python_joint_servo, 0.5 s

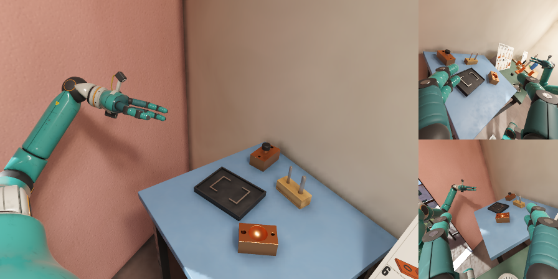R joints 33 49 32 137 112 -64 86, 392 -169 273, 35 93 -9, 90 -36 -26, 126, tips 0 -75 146, 12 74 147, -12 74 147. L joints 16 59 54 99 -55 80 -111, 443 443 242, 61 -77 -17, -65 -61 45, 103, tips 0 61 146, 12 -59 147, -12 -59 147. Torso joints 379. Base. Camera 161 -228 656, 47 68 -57, 82 -57 0
right.servo_j([0.573, 0.857, 0.557, 2.398, 1.947, -1.118, 1.498])
right.gripper.move(0.126)
right.move_thumb(0.000, -0.075, 0.146)
right.move_index(0.012, 0.074, 0.147)
right.move_middle(-0.012, 0.074, 0.147)
left.servo_j([0.284, 1.030, 0.936, 1.727, -0.955, 1.400, -1.935])
left.gripper.move(0.103)
left.move_thumb(0.000, 0.061, 0.146)
left.move_index(0.012, -0.059, 0.147)
left.move_middle(-0.012, -0.059, 0.147)
torso.move(0.379)
base.move(0.000, 0.000, 0.000)

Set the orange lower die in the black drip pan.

left.servo_j([0.339, 1.253, 0.551, 1.767, -0.908, 1.208, -1.301])
left.gripper.move(0.081)
left.move_thumb(0.000, 0.052, 0.146)
left.move_index(0.012, -0.047, 0.147)
left.move_middle(-0.012, -0.047, 0.147)
